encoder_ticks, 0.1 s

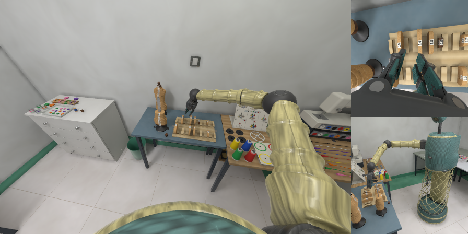R joints 95 42 67 80 88 56 -97, 939 -285 171, 30 5 -95, -63 -74 -24, 29. Torso joints 723. Base. Head -10 40. Camera 134 -16 823, 75 -14 -64, -18 -98 0
3131,2521,2815,2961,3046,2689,941,29,723,0,0,2048,1932,2504

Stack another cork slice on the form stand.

3107,2482,2826,2835,3160,2785,678,29,723,0,0,2048,1932,2504
